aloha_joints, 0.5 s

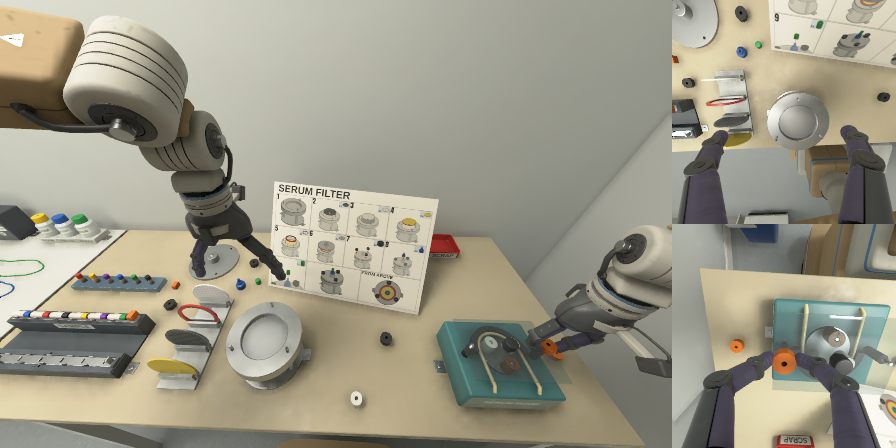R joints 132 60 -132 127 -73 11 61, 304 -379 123, 0 0 -100, -3 100 0, 20, tips 0 -18 145, 0 19 146. L joints 132 23 -113 109 -72 33 -96, 362 190 230, 0 0 -100, 0 -100 0, 126, tips 0 75 146, 0 -74 147. Torso joints 474. Base. Camera 108 2 554, 78 4 -63, 4 -100 0
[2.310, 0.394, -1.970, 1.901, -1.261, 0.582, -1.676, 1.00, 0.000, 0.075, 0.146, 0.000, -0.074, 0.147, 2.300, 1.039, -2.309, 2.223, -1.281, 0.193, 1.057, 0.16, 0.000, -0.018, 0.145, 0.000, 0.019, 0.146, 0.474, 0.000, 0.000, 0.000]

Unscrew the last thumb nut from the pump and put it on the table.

[2.310, 0.396, -1.970, 1.901, -1.261, 0.582, -1.677, 1.00, 0.000, 0.075, 0.146, 0.000, -0.074, 0.147, 2.334, 1.019, -2.362, 2.210, -1.244, 0.204, -0.071, 0.04, 0.000, 0.007, 0.133, 0.000, -0.018, 0.125, 0.473, 0.000, 0.000, 0.000]
